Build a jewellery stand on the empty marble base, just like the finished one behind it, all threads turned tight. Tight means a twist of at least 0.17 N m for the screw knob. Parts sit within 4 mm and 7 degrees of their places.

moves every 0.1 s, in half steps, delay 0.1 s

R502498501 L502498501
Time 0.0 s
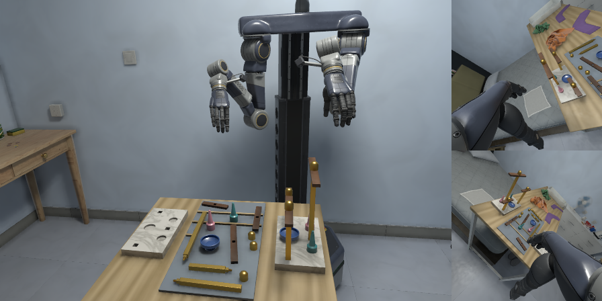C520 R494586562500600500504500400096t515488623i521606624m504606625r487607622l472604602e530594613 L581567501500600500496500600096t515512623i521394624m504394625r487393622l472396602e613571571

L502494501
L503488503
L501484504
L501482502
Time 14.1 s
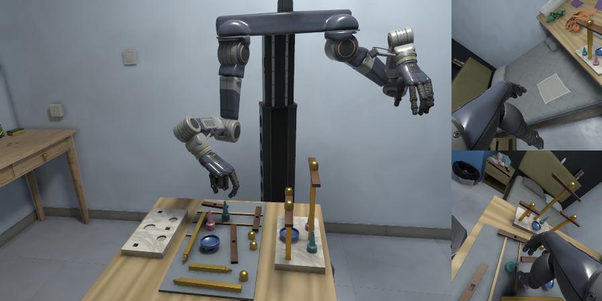C520 R492623490500600500589500454042t515518624i524575625m506576625r490540566l479539559e496592565 L644564511500600500496500600096t515512623i521394624m504394625r487393622l472396602e674558591

R499568502
R499568502
R498558501
R500538500
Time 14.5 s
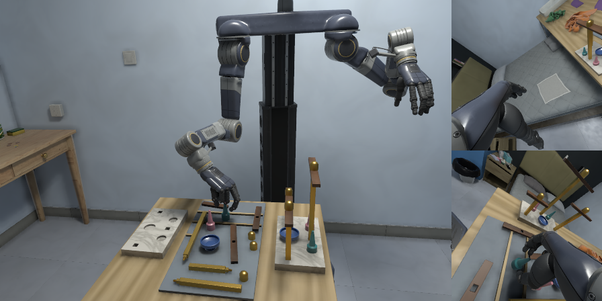C520 R492637490500600500589500454042t515518624i524575625m506576625r490540566l479539559e498593567 L644564511500600500496500600096t515512623i521394624m504394625r487393622l472396602e674558591

R501520502
hold
R499500502
hold
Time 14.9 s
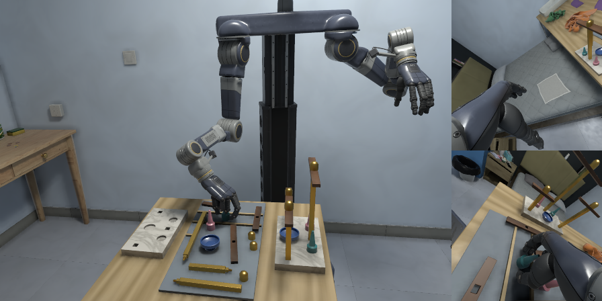C520 R492642490500600500589500454042t515518624i524575625m506576625r490540566l479539559e498593567 L644564511500600500496500600096t515512623i521394624m504394625r487393622l472396602e674558591

hold
Rt500506500i500495500m500496500
hold
Rt500505500i500495500m500496500
Rt500505500i500495500m500496500
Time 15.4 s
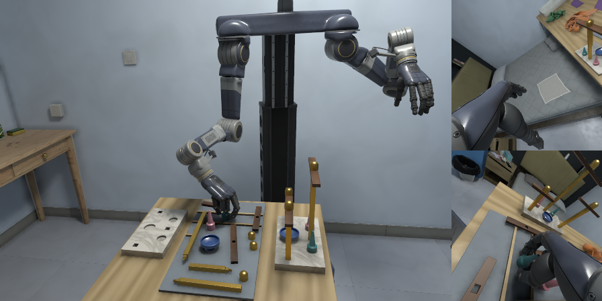C520 R492642490500600500589500454033t515523624i524570625m506572625r490540566l479539559e498593567 L644564511500600500496500600096t515512623i521394624m504394625r487393622l472396602e674558591

Rt500504500i500495500m500496500
Rt500504500i500495500m500496500
Rt500505500i500495500m500496500
Rt500505500i500495500m500496500
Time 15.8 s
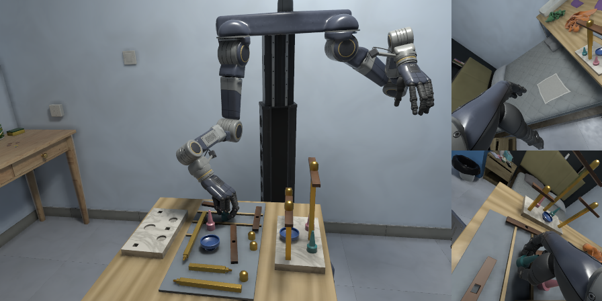C520 R492642490500600500589500454024t515527625i524565625m506567625r490540566l479539559e498593567 L644564511500600500496500600096t515512623i521394624m504394625r487393622l472396602e674558591

Rt500500499i499500500m500498500
Rt500506498i499497499r500500499
Rt501512497i499495498m500496498r500500497l500500498
Rt501516496i499492498m500494498
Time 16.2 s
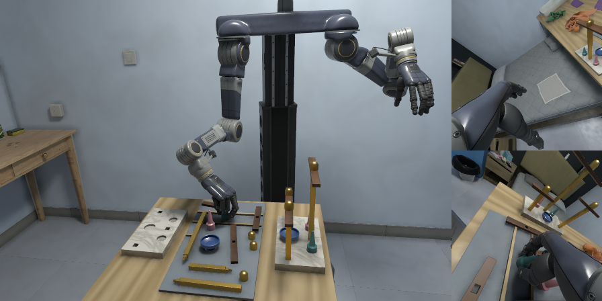C520 R492642490500600500589500454022t515528624i524564626m506566625r490540566l479539559e498593567 L644564511500600500496500600096t515512623i521394624m504394625r487393622l472396602e674558591

R498492501r500500497l501500497
R498478501i499492498m500494498r500500497
R486458494500508500500m500493497r500500497l501501497
R469436484500520500500r500500497
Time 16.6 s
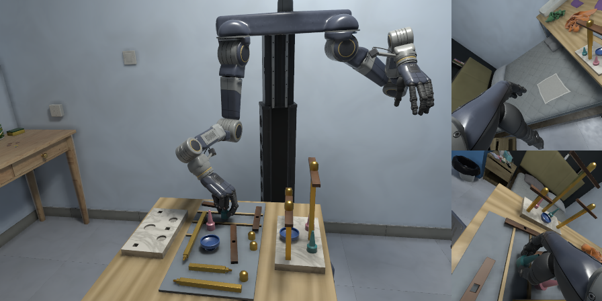C520 R491637489500600500587500451021t515529624i524564626m506566625r490540562l479539555e498593567 L644564511500600500496500600096t515512623i521394624m504394625r487393622l472396602e674558591

R454422475500528500500
R441422468500532500500r500501497l500500498
R427438460500534500500
R416462453500534500500
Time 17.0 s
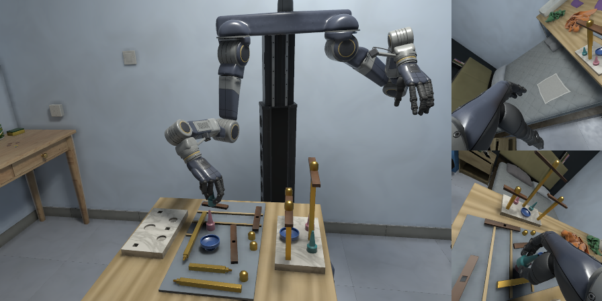C520 R480623483500600500576500435020t515529624i524564626m506566625r490540559l479540553e494591562 L644564511500600500496500600096t515512623i521394624m504394625r487393622l472396602e674558591

R409482448500534500500m500494498r499501498l500501499
R406494447498532501500
R409508448498532501500
R414526451498532501500r500501499l500501499
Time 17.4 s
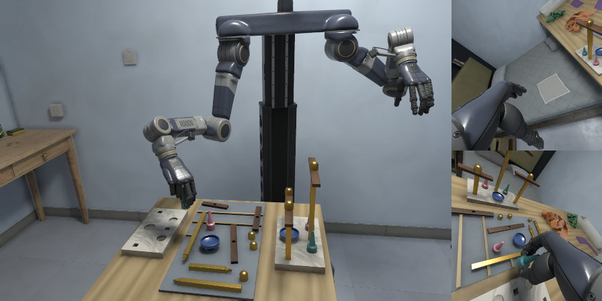C520 R460620471500600500557500418021t515529624i524564626m506566625r490541557l479541552e486587552 L644564510500600500496500600096t515512623i521394624m504394625r487393622l472396602e674558591

R422546457498532501500
R437562466501528502500
R458560476499518502500
R483546490499508502500
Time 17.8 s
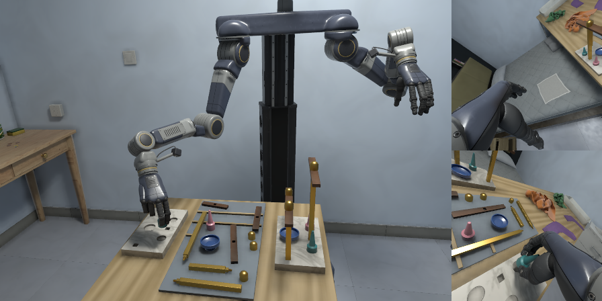C520 R444631462501600501537500407021t515529624i524564626m506566625r490542556l478542551e479581545 L644564511500600500496500600096t515512623i521394624m504394625r487393622l472396602e674559591

R496528499 L501500502
R501512502
hold
hold
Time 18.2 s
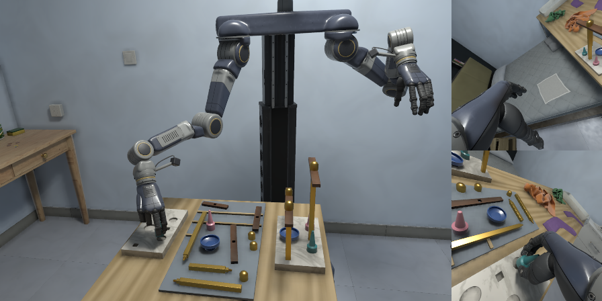C520 R442636461500600500535500406021t515529624i524564626m506566625r490542556l478542551e478580544 L644564510500600500496500600096t515512623i521394624m504394625r487393622l472396602e674559591

hold
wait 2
R503504503498500507500
R505508503495500514500
R507510502494500516500
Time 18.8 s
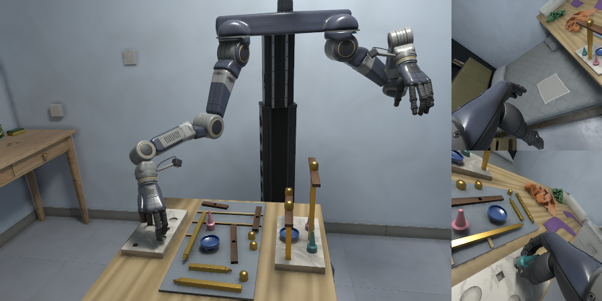C520 R443637462496600499535501406021t515529624i524564626m506566625r490542556l478542551e479581544 L644564510500600500496500600096t515512623i521394624m504394625r487393622l472396602e674559591

R507510502494500516500
R503510503
R501508502
R501504502
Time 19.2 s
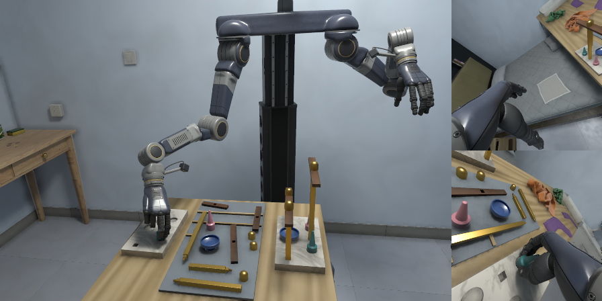C520 R444639462487599496535501406021t515529624i524564626m506566625r490542556l478542551e483584548 L644564511500600500496500600096t515512623i521394624m504394625r487393622l472396602e674559591

R503502503
R504502505501500498500t502514496r500501500
R503500503503500495500
R498500501503500489500
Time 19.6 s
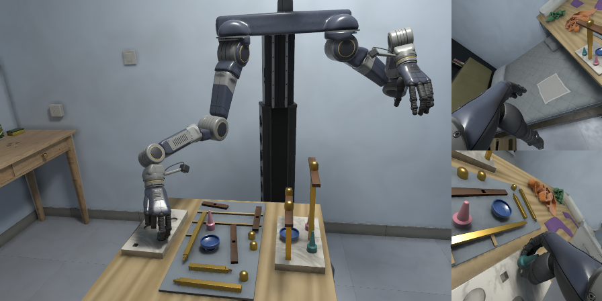C520 R444640462489599497535501406021t515529624i524564626m506566625r490542556l478542551e483584548 L644564510500600500496500600096t515512623i521394624m504394625r487393622l472396602e674559591

R496502501506500484500
R494504500506500484500
R494504500506500486500
R496502501504500491500
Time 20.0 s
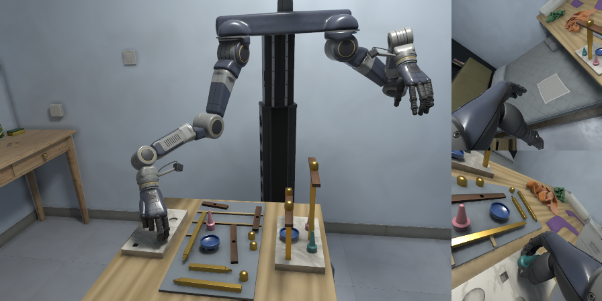C520 R443641462501600502535501406020t515529624i524564626m506566625r490543556l478542551e478579543 L644564510500600500496500600096t515512623i521394624m504394625r487393622l472396602e674559591

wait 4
R501502502t501507498i499496499m500497499
Rt499500500i500499500m500499500
Rt500499500i500502500m500502500
Rt500498500i500503500m500503500
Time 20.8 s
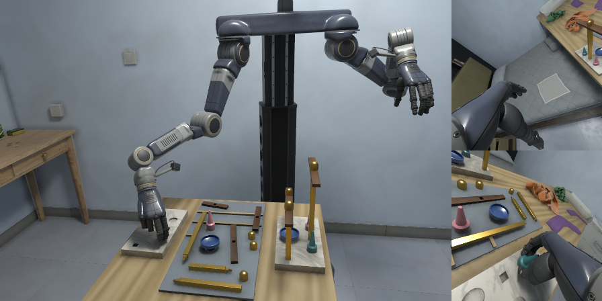C520 R443641461502600502535501406022t515528625i524564626m506566625r490543556l478542551e477578542 L644564510500600500496500600096t515512623i521394624m504394625r487393622l472396602e674559591

Rt500497500i500504500m500504500
Rt500493500i500509500m500508500r500499502l500499501
Rt500485500i500516500m500515500r500498504l501497503
R501496502t500479500i500521500m500521501r500499503l501498505
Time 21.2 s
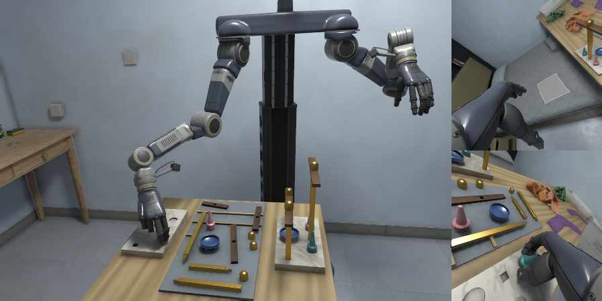C520 R443641462502600502535501406035t515522625i524572626m506573625r490542557l478541552e477579542 L644564510500600500496500600096t515512623i521394624m504394625r487393622l472396602e674559591

R501486502m500514501r500499506l500499503
R501472502m500507500r500499505l500500502
R500454500r500499505l500501503
R504440501500502500500r500500502
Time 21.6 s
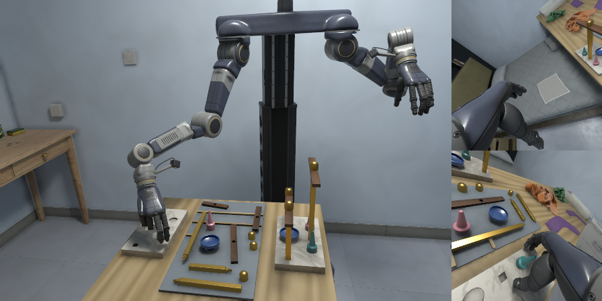C520 R443636461502600502535501406072t515503625i524590626m506591626r490540565l478539556e478579543 L644564510500600500496500600096t515512623i521394624m504394625r487393622l472396602e674559591

R520438497500506500500i499500500r500500501l500500502e507510510
R542446493500510500500r500500501l500500501
R569470487498516501500
R590492481499520502500l501500501
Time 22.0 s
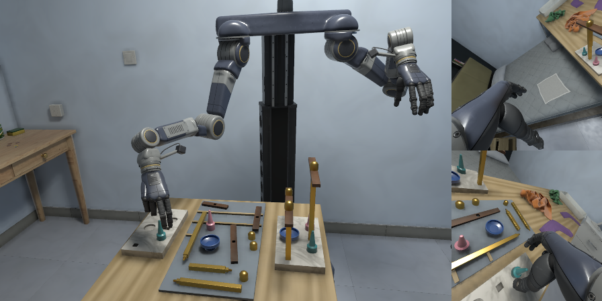C520 R452625459502600501528500404072t515503624i523590626m506591626r490540566l478540559e483583546 L644564511500600500496500600096t515512623i521394624m504394625r487393622l472396602e674559591

R599504477499524502500
R599508477499524502500
R592510481498522501500
R580512482498520501500
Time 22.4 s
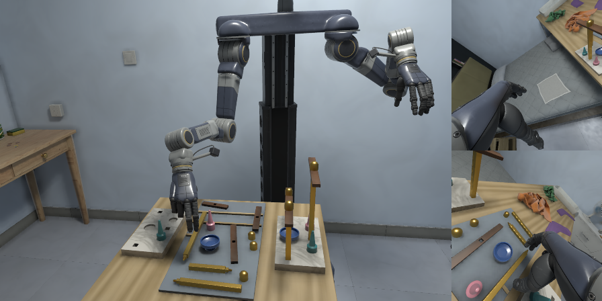C520 R472626454500600500512500401072t515503624i523590626m506591626r490540566l479540559e492587550 L644564510500600500495500600096t515512623i521394624m504394625r487393622l472396602e674559591

R549520489500512500500
R520522497500506500500
R502516501
R499506502
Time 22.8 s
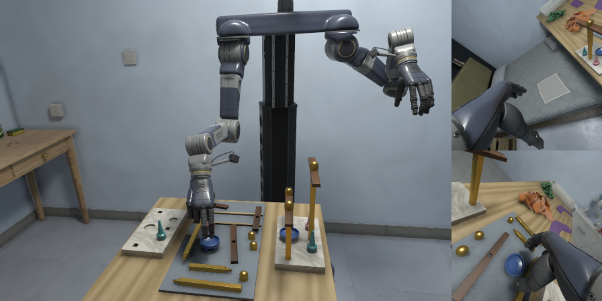C520 R481630452500600500504500400072t515503624i523590626m506591626r490540566l479540559e496589552 L644564510500600500496500600096t515512623i521394624m504394625r487393622l472396602e674559591

hold
hold
hold
R499512502
R499528502
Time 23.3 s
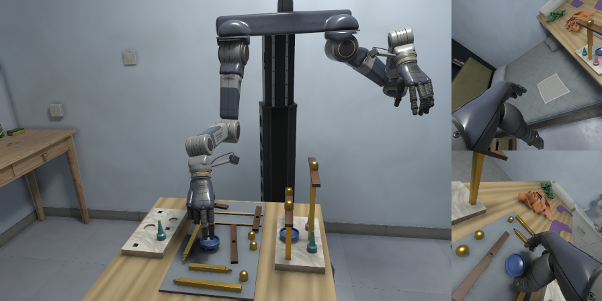C520 R481631452500600500504500400072t515503624i523590626m506591626r490540566l479540559e496589552 L644564510500600500496500600096t515512623i521394624m504394625r487393622l472396602e674559591

R501542502
R501548502
R499536502
R499520502
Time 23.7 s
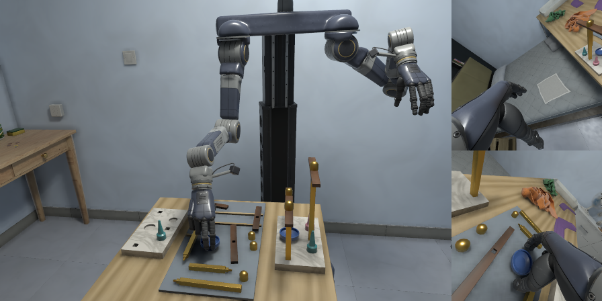C520 R481640452500600500504500400072t515503624i523590626m506591626r490540566l479540559e497589553 L644564510500600500496500600096t515512623i521394624m504394625r487393622l472396602e674559591

hold
hold
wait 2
Rt500504500i500497500m500496500
Rt500505500m500495500
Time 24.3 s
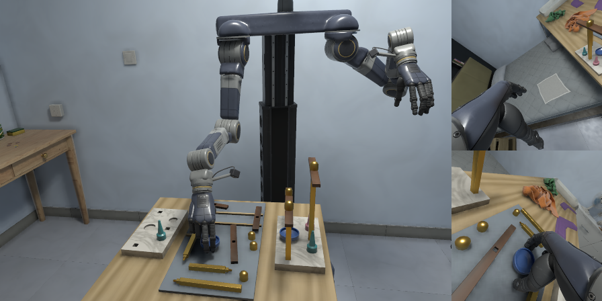C520 R481642452500600500504500400072t515503624i523590626m506591626r490540566l479540559e497589553 L644564510500600500496500600096t515512623i521394624m504394625r487393622l472396602e674559591

Ri500497500m500495500
Rt500504500i500497500m500495500
Rt500504500i500497500m500495500
Rt500504500i500496500m500495500
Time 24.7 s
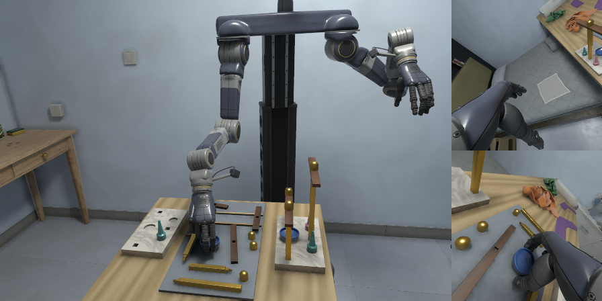C520 R481642452500600500504500400061t515509624i523586626m506584626r490540566l479540559e497589553 L644564510500600500496500600096t515512623i521394624m504394625r487393622l472396602e674559591

Rt500504500i500496500m500495500
Rt500504500i500496500m500495500
Rt500499500i500496500m500500499
Ri500495500
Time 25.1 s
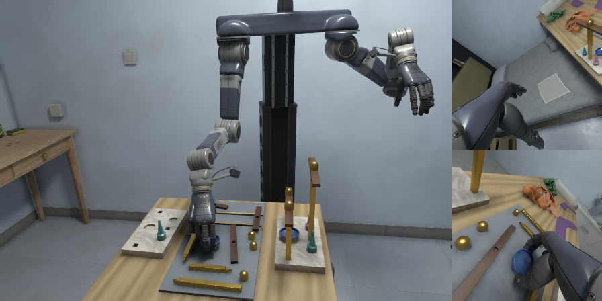C520 R481642452500600500504500400054t515511625i523581626m506580626r490540566l479540559e497589553 L644564510500600500496500600096t515512623i521394624m504394625r487393622l472396602e674559591

Ri500499500
Rt500507500i500499500m500496500r500500499
Rt500513499i500497499m500494499r500500497l500500498
Rt501516498i500494499m500492499
Rr500500497l500500497
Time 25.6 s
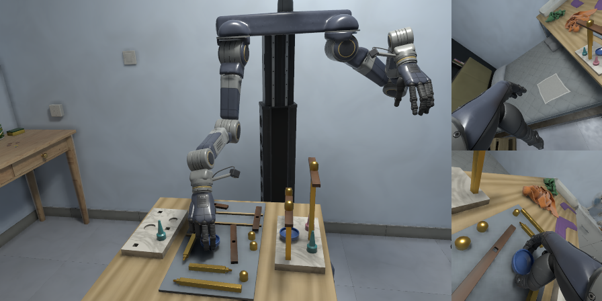C520 R481642452500600500504500400052t515512624i524580625m506579625r490540564l479540558e497589553 L644564510500600500496500600096t515512623i521394624m504394625r487393622l472396602e674559591

R499486502t501515498i499492499m500491498r500500497
R493468504r500500497l501501498
R477446513r500500497l501501498
R460426521500504500500
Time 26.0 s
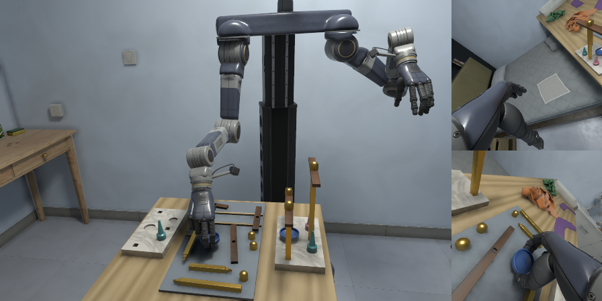C520 R480637453500600500504500400051t516513624i524579625m506579625r490540561l479540555e496589554 L644564510500600500496500600096t515512623i521394624m504394625r487393622l472396602e674559591

R444420530r500500497l500500498
R431428536500504500500
R418450539500506500500r500501498l500500498
R408472544
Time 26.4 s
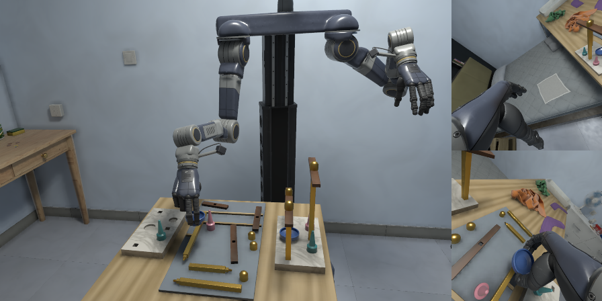C520 R466621459499600499501499400051t516513624i523579625m506579625r491540558l479541553e493589554 L644564511500600500496500600096t515512623i521394624m504394625r487393622l472396602e674559591

R403488548502504499500
R404502549502506499500r499501499l500501499
R407520546
R412536543500504500500
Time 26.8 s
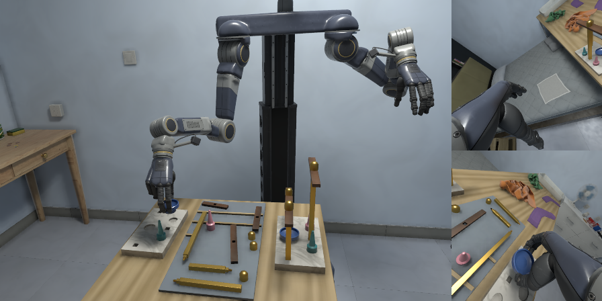C520 R448619469500600500497500400051t516513624i523579625m506579625r490541557l479541552e490588554 L644564510500600500496500600096t515512623i521394624m504394625r487393622l472396602e674559591

R427554537500504500500r500502499
R444564530500504500500
R469554517
R490536507
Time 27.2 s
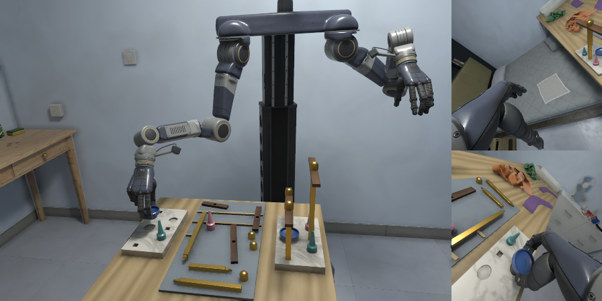C520 R431632477501600500494500400051t516513624i523579625m506579625r490543556l478542551e485587555 L644564510500600500496500600096t515512623i521394624m504394625r487393622l472396602e674559591

R499516502
hold
hold
hold
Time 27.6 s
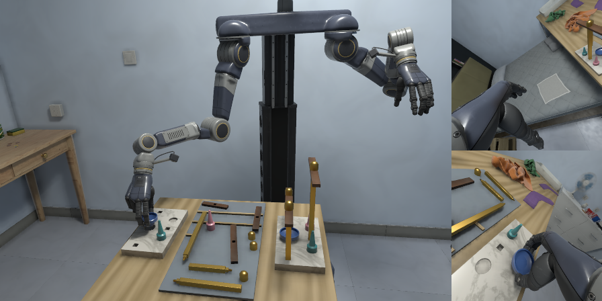C520 R430636477500600500494500400051t516513624i523579625m506579625r490543556l478542551e485587555 L644564510500600500496500600096t515512623i521394624m504394625r487393622l472396602e674559591

hold
R502502499498500507500
R503506497498500515500
R504506499498500517500
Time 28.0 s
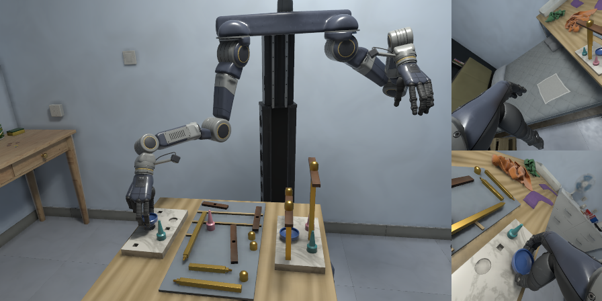C520 R430637477495600499494499400051t516513624i523579625m506579625r490543556l478542551e487588556 L644564510500600500496500600096t515512623i521394624m504394625r487393622l472396602e674559591

R504506499500500515500
R502506499
R501508502
R502506501
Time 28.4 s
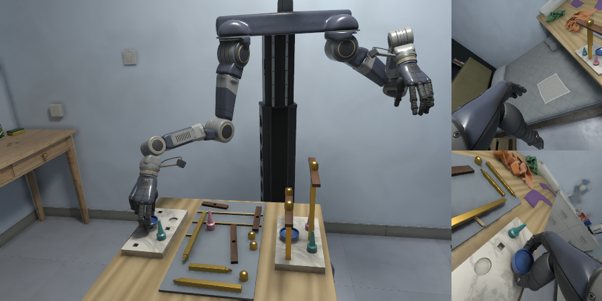C520 R430638477488599500494499400051t516513624i523579625m506579625r490543556l478542551e489589558 L644564510500600500496500600096t515512623i521394624m504394625r487393622l472396602e674559591

hold
R504500501
R504500501499500496500
R501502502499500490500
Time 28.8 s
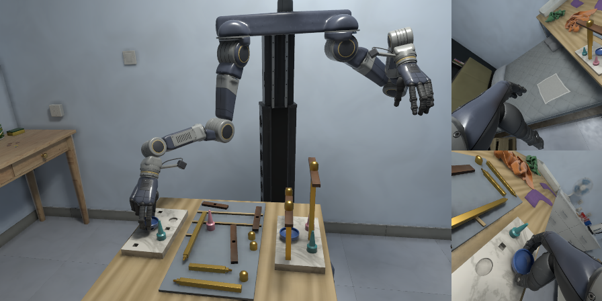C520 R431639476488599499494499400051t516513624i523579625m506578625r490543556l478542551e489589558 L644564510500600500496500600096t515512623i521394624m504394625r487393622l472396602e674559591

R497504503498500486500
R494506502498500486500
R494506502501500487500
R496502501500500492500
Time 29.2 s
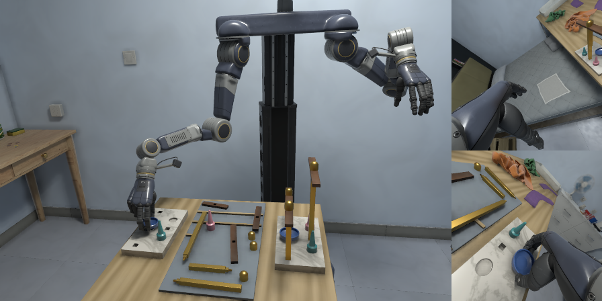C520 R430640477499600499494499400051t515513624i523579625m506578625r490543556l478542551e486588555 L644564510500600500496500600096t515512623i521394624m504394625r487393622l472396602e674559591

hold
R501498502
hold
hold
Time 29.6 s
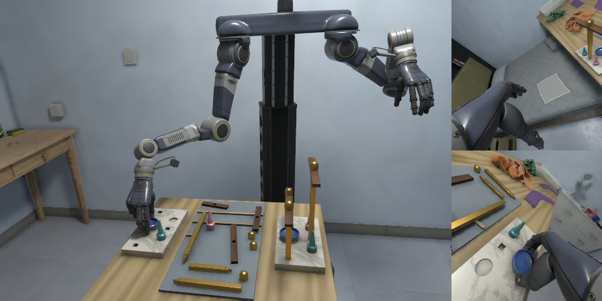C520 R430640476501600499494499400051t515513624i523579625m506578625r490543556l478542551e485587555 L644564510500600500496500600096t515512623i521394624m504394625r487393622l472396602e674559591

Rt500508500i500496500m500496500
Rt500501500i500500501m500499500
Rt500499500i500502500m500501500
Rt500498500i500503500m500503500
Rt500497500i500504500m500504500
Rt500492500i500508500m500508500r500499502l500499501
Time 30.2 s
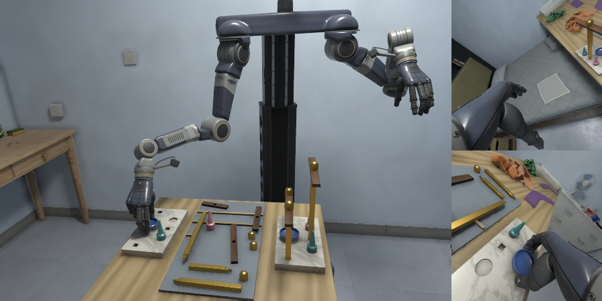C520 R430640476500600499494499400055t515510624i523581626m506580625r490543556l478542551e485587555 L644564510500600500496500600096t515512623i521394624m504394625r487393622l472396602e674559591

Ri500508500m500508500r500497503l500499504
Rm500506500r500499505l500499503
R499488502t500499500r500499503l501499505
R501478502r500500502
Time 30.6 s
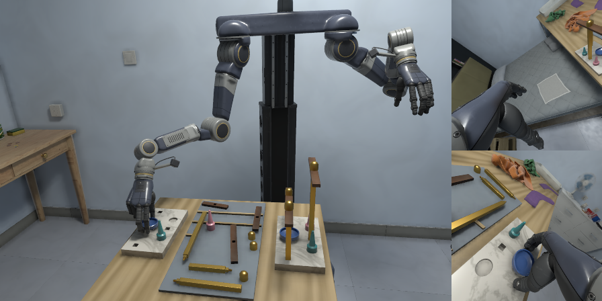C520 R430640477501600499494499400072t515503624i524590626m506589625r490541560l478540554e485587555 L644564510500600500496500600096t515512623i521394624m504394625r487393622l472396602e674559591

R501474502r500500502l501499504
R501476502r500500502
R499484502r500500502l500500502
Rr500500502l500500501
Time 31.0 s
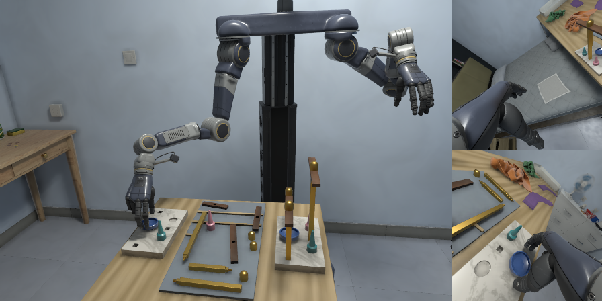C520 R430635477500600498494498400072t515503624i524590626m506590625r490541563l479539559e485587555 L644564510500600500496500600096t515512623i521394624m504394625r487393622l472396602e674559591

Rr500500502
Rr500500502
R502496501t500504500i500497500m500496500
R506486500500496500500t500512500i500490500m500488500
R515474500500492500500i500490500m500488500
